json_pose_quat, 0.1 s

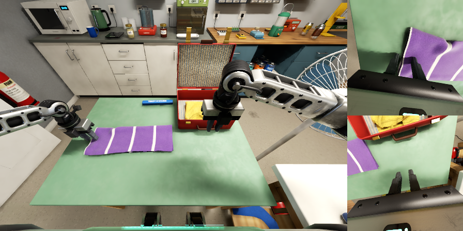R 368 -147 172, 0 0 -100, 0 -100 0, 20. L 415 407 21, 0 -12 -99, 0 -99 12, 34. Base. Head 0 49. Camera 118 0 526, 66 0 -75, 0 -100 0
{"right": {"position": [0.368, -0.147, 0.172], "rotation": [0.000, -1.000, 0.000, -0.001], "gripper": 0.020}, "left": {"position": [0.415, 0.407, 0.021], "rotation": [0.059, 0.998, 0.001, 0.002], "gripper": 0.034}, "base": [0.000, 0.000, 0.000], "head": [-0.001, 0.849]}

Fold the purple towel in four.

{"left": {"position": [0.415, 0.407, 0.020]}}
